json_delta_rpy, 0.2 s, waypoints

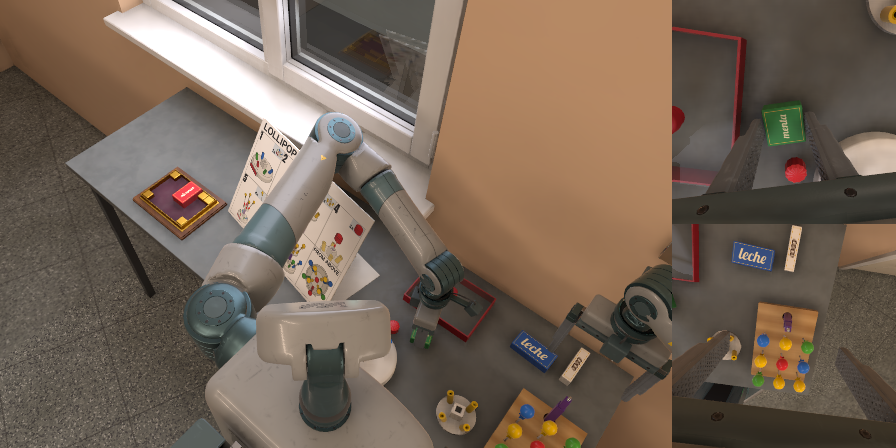R 464 -268 277, 0 0 -100, 0 -100 0, 128. L 451 43 29, 0 0 -100, -95 -31 0, 50. Base. Camera -132 -170 1208, 47 39 -80, 65 -76 1

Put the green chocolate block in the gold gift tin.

{"right": {"position": {"x": 0.3, "y": 0.5, "z": 0.0}, "rotation": {"roll": -0.2, "pitch": 0.3, "yaw": -0.1}}, "left": {"position": {"x": 0.1, "y": 0.0, "z": 0.3}, "rotation": {"roll": 0.1, "pitch": -0.1, "yaw": 0.0}, "grip": 0.25}}
